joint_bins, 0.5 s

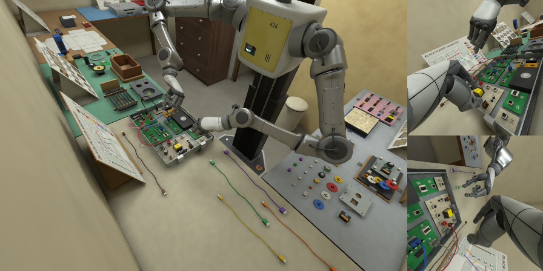R joints 65 65 -94 125 19 -19 0, 570 -93 195, 64 15 -75, -23 97 0, 17, tips 15 27 134, 16 75 135, 7 47 80, -11 44 71. L joints 24 48 -64 126 4 -41 61, 497 47 121, 13 -38 -92, -79 53 -33, 15, tips 15 -29 134, 16 -72 136, 6 -47 80, -11 -43 71. Torso joints 819. Base. Camera 896 491 760, -47 -48 -74, -77 63 7

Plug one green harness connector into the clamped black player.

131 110 131 123 127 118 130 42 128 128 128 128 128 128 128 128 128 128 128 128 85 170 163 121 159 182 165 35 128 128 128 128 128 128 128 128 128 128 128 128 129 128 128 128
